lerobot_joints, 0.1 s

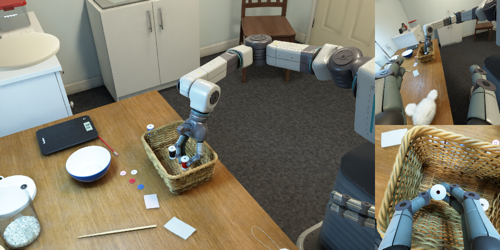R joints 72 77 -55 101 -98 66 -88, 635 -379 70, 41 15 -90, 34 -94 0, 8, tips 0 -13 145, 12 13 147, -12 12 146. L joints 46 28 -1 114 -74 90 -147, 491 117 310, 0 -96 -26, -95 8 -29, 126, tips 0 75 145, 12 -74 147, -12 -74 147. Torso joints 125. Camera 985 351 847, -35 -71 -61, -88 47 -4
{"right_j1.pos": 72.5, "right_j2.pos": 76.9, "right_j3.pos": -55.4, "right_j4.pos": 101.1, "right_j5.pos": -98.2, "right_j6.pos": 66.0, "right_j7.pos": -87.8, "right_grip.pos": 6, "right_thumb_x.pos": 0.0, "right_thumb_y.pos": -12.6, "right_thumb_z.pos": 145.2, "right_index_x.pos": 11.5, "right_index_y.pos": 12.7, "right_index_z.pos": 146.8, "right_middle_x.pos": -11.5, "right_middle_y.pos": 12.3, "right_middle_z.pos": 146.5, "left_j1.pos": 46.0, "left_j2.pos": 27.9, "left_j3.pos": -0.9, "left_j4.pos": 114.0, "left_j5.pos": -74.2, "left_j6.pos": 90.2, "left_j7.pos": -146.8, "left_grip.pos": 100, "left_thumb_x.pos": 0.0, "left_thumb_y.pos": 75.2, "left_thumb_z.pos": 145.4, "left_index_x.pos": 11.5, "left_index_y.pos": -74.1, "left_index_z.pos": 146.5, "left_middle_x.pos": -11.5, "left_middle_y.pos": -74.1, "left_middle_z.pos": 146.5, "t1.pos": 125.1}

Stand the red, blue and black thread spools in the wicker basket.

{"right_j1.pos": 70.4, "right_j2.pos": 76.7, "right_j3.pos": -56.3, "right_j4.pos": 100.4, "right_j5.pos": -99.1, "right_j6.pos": 63.1, "right_j7.pos": -88.3, "right_grip.pos": 0, "right_thumb_x.pos": 0.0, "right_thumb_y.pos": -3.8, "right_thumb_z.pos": 141.6, "right_index_x.pos": 11.5, "right_index_y.pos": 5.4, "right_index_z.pos": 144.3, "right_middle_x.pos": -11.5, "right_middle_y.pos": 5.9, "right_middle_z.pos": 144.5, "left_j1.pos": 46.0, "left_j2.pos": 27.9, "left_j3.pos": -0.9, "left_j4.pos": 114.1, "left_j5.pos": -74.1, "left_j6.pos": 90.2, "left_j7.pos": -146.9, "left_grip.pos": 100, "left_thumb_x.pos": 0.0, "left_thumb_y.pos": 75.2, "left_thumb_z.pos": 145.4, "left_index_x.pos": 11.5, "left_index_y.pos": -74.1, "left_index_z.pos": 146.5, "left_middle_x.pos": -11.5, "left_middle_y.pos": -74.1, "left_middle_z.pos": 146.5, "t1.pos": 125.1}
